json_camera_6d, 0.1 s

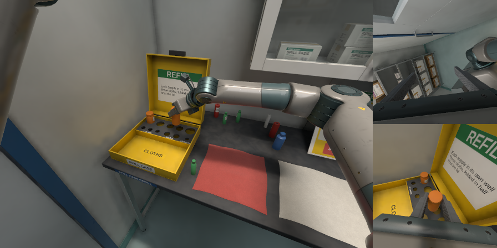R -54 -55 707, -47 21 86, 77 -37 52, 41. L -291 -62 -175, -22 97 -8, 37 16 92, 128. Base. Head -2 36. Camera 512, 0 -81 -59
{"right": {"position": [-0.054, -0.055, 0.707], "rotation": [-0.428, -0.904, -0.019, 0.770, -0.375, 0.516], "gripper": 0.041}, "left": {"position": [-0.291, -0.062, -0.175], "rotation": [-0.904, -0.172, 0.393, 0.367, 0.162, 0.916], "gripper": 0.128}, "base": [0.000, 0.000, 0.000], "head": [-0.036, 0.629]}

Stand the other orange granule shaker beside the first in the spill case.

{"right": {"position": [-0.103, -0.068, 0.729], "rotation": [-0.441, -0.897, -0.036, 0.753, -0.392, 0.529], "gripper": 0.037}, "left": {"position": [-0.291, -0.062, -0.175], "rotation": [-0.904, -0.171, 0.393, 0.368, 0.161, 0.916], "gripper": 0.128}, "base": [0.000, 0.000, 0.000], "head": [-0.037, 0.629]}
